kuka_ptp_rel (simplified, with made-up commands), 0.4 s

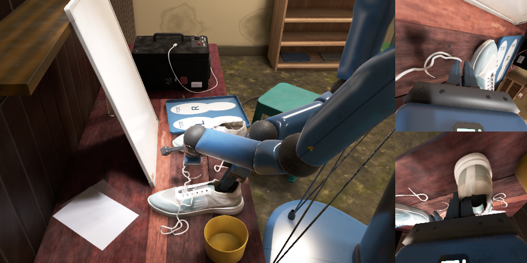R joints -44 -7 97 -15 -70 40, 394 15 57, 42 6 -91, -12 99 1, 8. L joints -26 18 59 28 -52 -151, 535 -100 37, 23 -52 -82, 19 -80 56, 11. Torso joints 497. Base. Camera 293 772 825, 19 -78 -60, -97 -25 1

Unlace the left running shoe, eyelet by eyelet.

R: GRIP(0.0)
L: PTP_REL {A1 -2.06, A2 0.32, A3 13.99, A4 -8.35, A5 -19.58, A6 10.98}
